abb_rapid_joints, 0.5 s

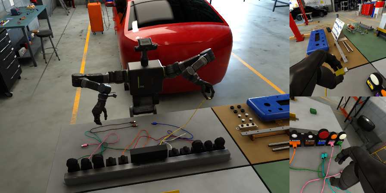R joints 130 74 -115 122 -113 85 -91, 441 -372 218, 10 10 -99, 76 -65 1, 44, tips 15 17 124, 23 76 125, 7 76 126, -10 41 66, -21 39 60. L joints 149 53 -131 117 -109 101 -32, 464 375 326, 53 10 -84, 2 -99 -11, 12, tips 15 -33 124, 24 -60 125, 6 -61 125, -10 -43 56, -22 -42 51. Torso joints 303. Base. Camera 1670 -239 1191, -83 11 -55, 16 99 -3
T_ROB_R: MoveAbsJ [129.6,74.3,-115.4,121.7,-113.3,84.9,-91.1], vmax, fine, tool0;
T_ROB_R: g_MoveTo 44.2;
T_ROB_R: Set_thumb [15.0,17.1,124.0];
T_ROB_R: Set_index [23.5,76.2,125.2];
T_ROB_R: Set_middle [6.8,76.2,125.7];
T_ROB_R: Set_ring [-9.5,40.6,65.6];
T_ROB_R: Set_little [-21.2,39.1,59.8];
T_ROB_L: MoveAbsJ [148.8,53.1,-131.1,117.0,-108.9,101.4,-32.0], vmax, fine, tool0;
T_ROB_L: g_MoveTo 12.3;
T_ROB_L: Set_thumb [14.8,-33.1,123.8];
T_ROB_L: Set_index [23.8,-60.1,125.0];
T_ROB_L: Set_middle [5.8,-60.8,124.9];
T_ROB_L: Set_ring [-10.0,-42.6,55.8];
T_ROB_L: Set_little [-21.8,-41.6,50.8];
Set_torso [302.8];
Set_base [0.0,0.0,0.0];

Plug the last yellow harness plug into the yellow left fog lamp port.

T_ROB_R: MoveAbsJ [129.6,73.9,-115.3,121.8,-113.2,85.1,-90.8], vmax, fine, tool0;
T_ROB_R: g_MoveTo 44.3;
T_ROB_R: Set_thumb [15.0,17.2,124.0];
T_ROB_R: Set_index [24.1,76.7,125.6];
T_ROB_R: Set_middle [6.7,75.6,125.0];
T_ROB_R: Set_ring [-9.5,40.6,65.7];
T_ROB_R: Set_little [-21.5,39.7,59.6];
T_ROB_L: MoveAbsJ [148.8,53.4,-131.3,116.9,-109.2,101.3,-32.3], vmax, fine, tool0;
T_ROB_L: g_MoveTo 0.0;
T_ROB_L: Set_thumb [17.8,-57.8,113.8];
T_ROB_L: Set_index [21.6,-47.4,120.2];
T_ROB_L: Set_middle [5.3,-49.1,119.7];
T_ROB_L: Set_ring [-10.4,-42.6,55.9];
T_ROB_L: Set_little [-21.1,-40.8,51.5];
Set_base [0.2,-0.1,0.0];
